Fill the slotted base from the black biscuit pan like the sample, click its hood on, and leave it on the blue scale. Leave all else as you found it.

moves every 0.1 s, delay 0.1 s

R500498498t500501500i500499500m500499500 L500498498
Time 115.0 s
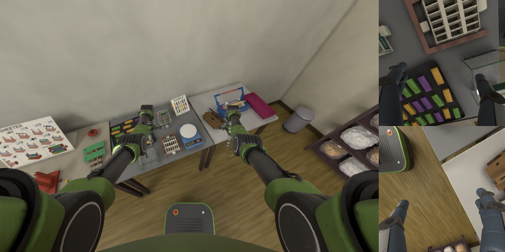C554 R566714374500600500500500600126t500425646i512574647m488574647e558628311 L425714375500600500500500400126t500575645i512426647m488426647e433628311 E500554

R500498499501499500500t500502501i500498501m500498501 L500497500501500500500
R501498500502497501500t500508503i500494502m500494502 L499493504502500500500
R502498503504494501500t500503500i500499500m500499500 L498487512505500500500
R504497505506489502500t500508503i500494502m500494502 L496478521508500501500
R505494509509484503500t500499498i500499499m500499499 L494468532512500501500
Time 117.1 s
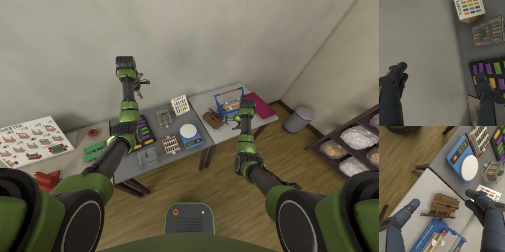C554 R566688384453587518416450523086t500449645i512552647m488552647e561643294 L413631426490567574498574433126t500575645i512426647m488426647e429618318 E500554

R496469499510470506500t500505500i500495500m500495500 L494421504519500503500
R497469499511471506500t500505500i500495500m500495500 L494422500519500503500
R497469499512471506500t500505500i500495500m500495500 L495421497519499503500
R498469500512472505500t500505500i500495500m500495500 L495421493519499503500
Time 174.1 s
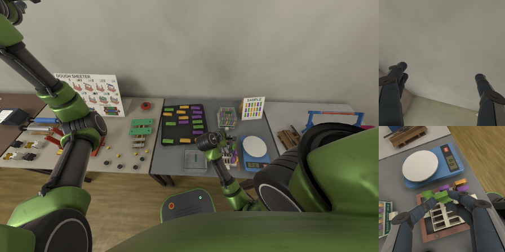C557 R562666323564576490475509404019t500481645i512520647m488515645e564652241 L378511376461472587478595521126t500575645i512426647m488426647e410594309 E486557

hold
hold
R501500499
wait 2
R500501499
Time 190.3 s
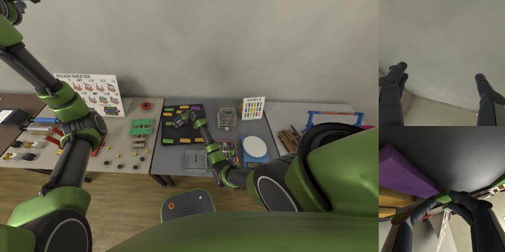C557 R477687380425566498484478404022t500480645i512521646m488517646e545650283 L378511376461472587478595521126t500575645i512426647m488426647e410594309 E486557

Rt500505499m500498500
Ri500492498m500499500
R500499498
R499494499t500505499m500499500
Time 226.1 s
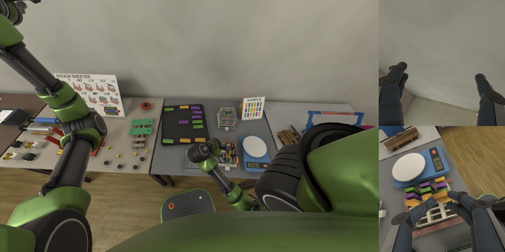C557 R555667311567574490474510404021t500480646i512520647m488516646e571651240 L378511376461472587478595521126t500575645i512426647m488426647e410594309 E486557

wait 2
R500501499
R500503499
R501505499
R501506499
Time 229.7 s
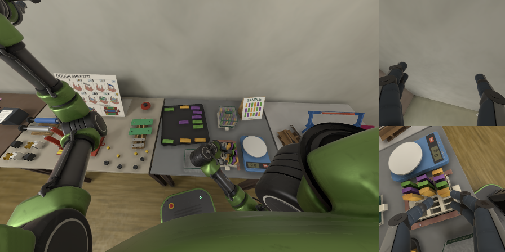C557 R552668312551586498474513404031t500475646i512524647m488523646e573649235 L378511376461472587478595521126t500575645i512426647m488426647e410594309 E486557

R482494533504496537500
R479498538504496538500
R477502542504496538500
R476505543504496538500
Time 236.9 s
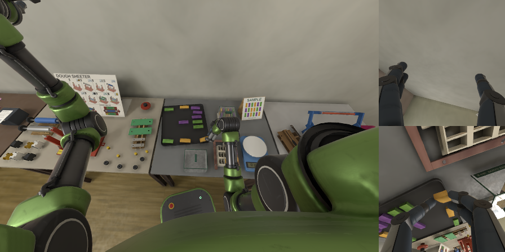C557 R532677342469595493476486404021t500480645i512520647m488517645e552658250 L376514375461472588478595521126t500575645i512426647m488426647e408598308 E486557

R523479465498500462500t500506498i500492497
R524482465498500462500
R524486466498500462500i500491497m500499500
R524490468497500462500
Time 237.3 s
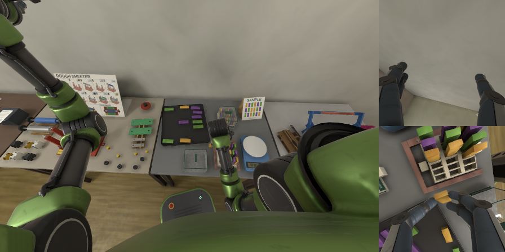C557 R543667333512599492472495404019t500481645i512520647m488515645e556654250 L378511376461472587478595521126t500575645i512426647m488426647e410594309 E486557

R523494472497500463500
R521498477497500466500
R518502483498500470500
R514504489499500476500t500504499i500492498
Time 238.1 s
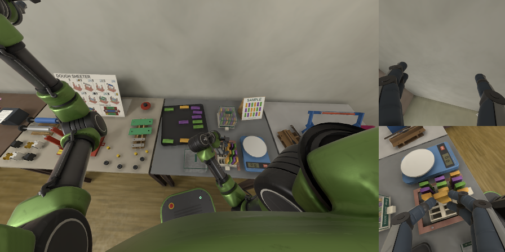C557 R555666321566574489474509404021t500480645i512520647m488517646e563653245 L378511376461472587478595521126t500575645i512426647m488426647e410594309 E486557

R501501499
hold
hold
R501500500
R501502500
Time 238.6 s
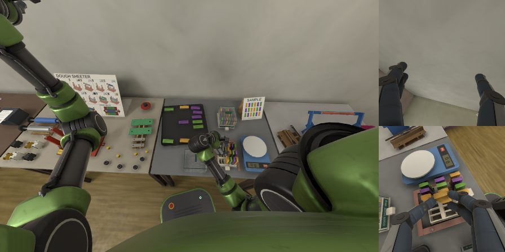C557 R555667321567573488474509404022t500480645i512520646m488517646e563653245 L378511376461472587478595521126t500575645i512426647m488426647e410594309 E486557

R501503500
R501505499
R501506499
R501506499501500500500
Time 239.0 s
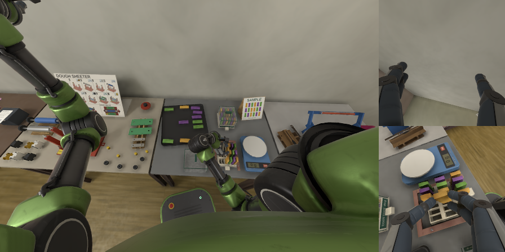C557 R555668321567573488474509404022t500480645i512520646m488517646e563653245 L378511376461472587478595521126t500575645i512426647m488426647e410594309 E486557

R501506498502500500500
R500506498503500500500
R500506497503500500500
R500506497503500500500
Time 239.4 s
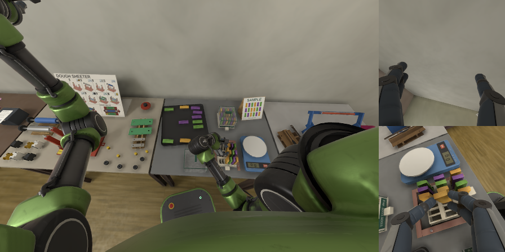C557 R555670321567574490474511404022t500480645i512520646m488517646e564653244 L378511376461472587478595521126t500575645i512426647m488426647e410594309 E486557

R501506497503500500500
R501506497504500500500
R500506497
R500506497503500500500
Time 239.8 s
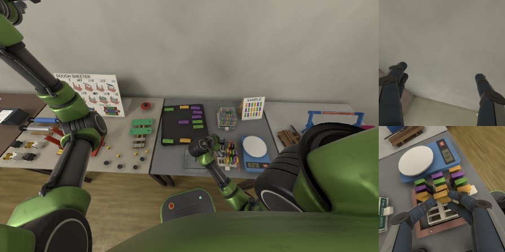C557 R555672321567574493474515405022t500480645i512520646m488517646e566652242 L378511376461472587478595521126t500575645i512426647m488426647e410594309 E486557

R500505497
hold
hold
hold
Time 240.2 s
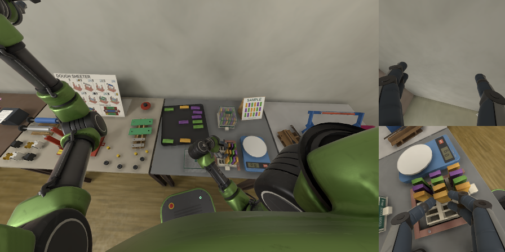C557 R555674320567574494474516405022t500480645i512520646m488517646e567652241 L378511376461472587478595521126t500575645i512426647m488426647e410594309 E486557

Ri500497499
Rt500501500i500499500
Rt500499500i500501500m500501500
Rt500498500i500502500m500503500
Rt500496500i500503500m500504500
Rt500497500
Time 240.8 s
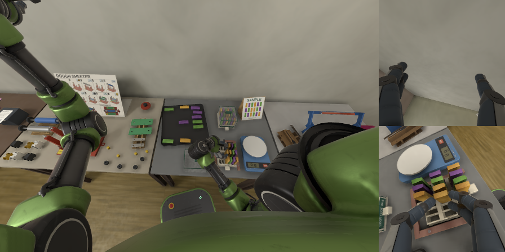C557 R555674320567574494474516405024t500479646i512522647m488518646e568652241 L378511376461472587478595521126t500575645i512426647m488426647e410594309 E486557

Ri500501500
Rm500502501
hold
R498496499
R494492500m500501500
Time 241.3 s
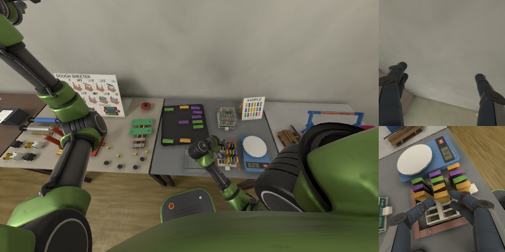C557 R555674320567574494474516405030t500476646i512523647m488522647e567652241 L378511376461472587478595521126t500575645i512426647m488426647e410594309 E486557

R488485507500500503500
R483481516501500508500
R474482529501500516500
R466486540501499522500
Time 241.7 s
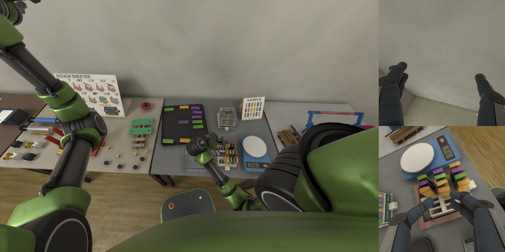C557 R551669323563577495473515405030t500476646i512523647m488523646e565653245 L378511376461472587478595521126t500575645i512426647m488426647e410594309 E486557

R457491550501499527500
R453494557501499528500
R450496560501499528500
R449498560501499527500
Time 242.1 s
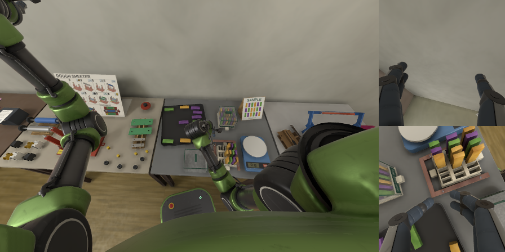C557 R536667340538592495470507405030t500476646i512523647m488523646e554654258 L378511376461472587478595521126t500575645i512426647m488426647e410594309 E486557

R449500560502499526500
R449502560502500525500
R449503560502500524500
R449504560501500524500
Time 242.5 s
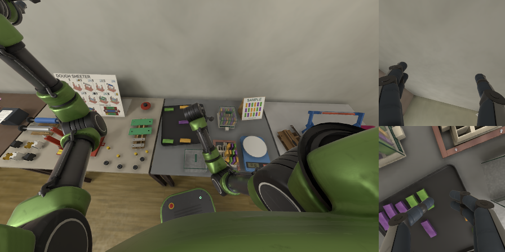C557 R516671358510599496469499405030t500476646i512523647m488523646e542655273 L376514375461472588478595521126t500575645i512426647m488426647e408598308 E486557

R449505559501499524500
R449507559501499524500
R449508559502499525500
R449509559502500526500
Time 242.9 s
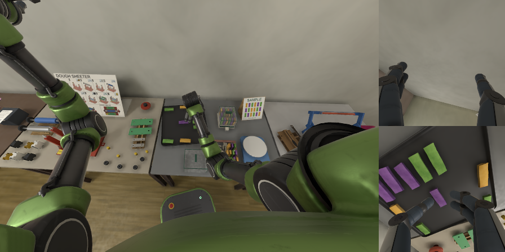C557 R498673378484599496471492405030t500476646i512523647m488523646e536650289 L376514375461472588478595521126t500575645i512426647m488426647e408598308 E486557

R449511559502500527500
R451513558502500529500
R455514553502500530500
R461515546502500529500
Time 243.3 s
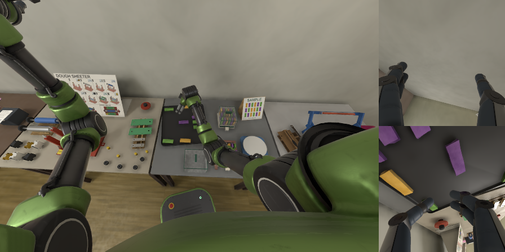C557 R481676398455589497476484404030t500476646i512523647m488523646e533643302 L376514375461472588478595521126t500575645i512426647m488426647e408598308 E486557

R470515535501500526500
R479514525501500522500
R488512515501501516500
R494510508502501511500
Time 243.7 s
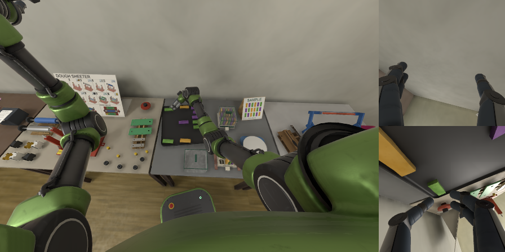C557 R470680410431572497482479404030t500476646i512523647m488523646e532636312 L376514374461472588478595521126t500575645i512426647m488426647e408598308 E486557

R497507503501501506500
hold
hold
hold
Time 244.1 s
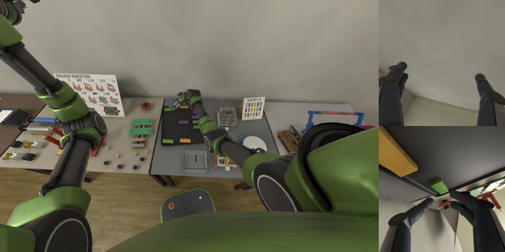C557 R468683412426567498482478404030t500476646i512523647m488523646e533635313 L376514374461472588478595521126t500575645i512426647m488426647e408598308 E486557

hold
R501501499500499501500
R501502499500498501500
R501506500500495501500
R500509500501494500500
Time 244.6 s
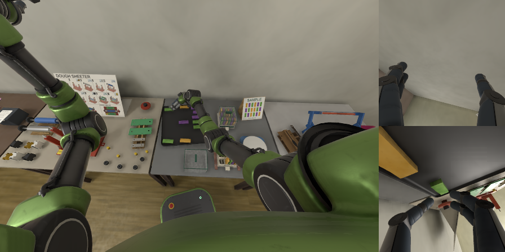C557 R469683412426567497484478404030t500476646i512523647m488523646e533634314 L376514374461472588478595521126t500575645i512426647m488426647e408598308 E486557

R500513501501494500500
R500515500
R500514500
R500513499t500504500i500495500m500496500
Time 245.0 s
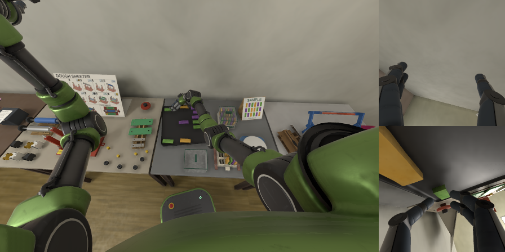C557 R468688413426567493490479403030t500476646i512523647m488523646e533631317 L376514374461472588478595521126t500575645i512426647m488426647e408598308 E486557

R500508499500500500500t500505500m500495500
R501506499t500505500i500495500
Rt500501500i500498499m500499500
Rt500503499i500495498m500499499
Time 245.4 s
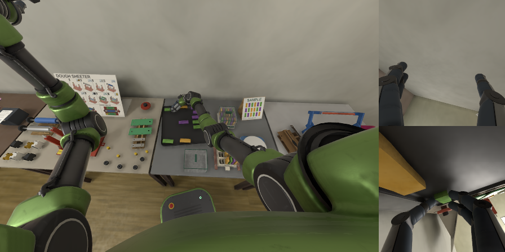C557 R468690413426566493490479403022t500481645i512521647m488519646e532630319 L376514374461472588478595521126t500575645i512426647m488426647e408598308 E486557

Rt500505497i500492497m500497498
Rt500505498
Ri500491498m500497500
Ri500492498m500498500
R501500497i500491498
R500497498
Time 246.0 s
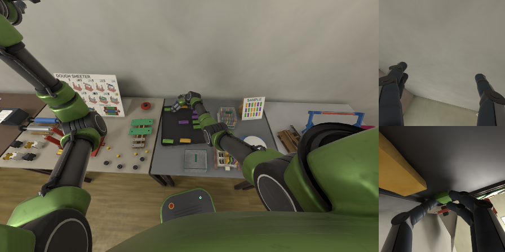C557 R468691413426566493490479403019t500482644i512521647m488515645e532630319 L376514375461472588478595521126t500575645i512426647m488426647e408598308 E486557

R501491497500500499500
R503485495500500498500
R509481489500500496500t500503499i500493498m500501500
R515480483500500492500t500501501i500495499m500503501
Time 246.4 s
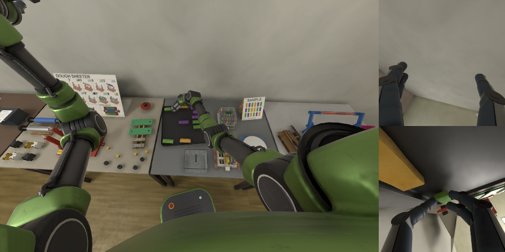C557 R469688412427568493490479403019t500482644i512521647m488515645e533631317 L376514374461472588478595521126t500575645i512426647m488426647e408598308 E486557

R523481474499500486500
R530481467499500480500t500502500m500501501
R537481459499500476500t500504498i500495498
R544481452499501473500t500505498i500494498m500499499
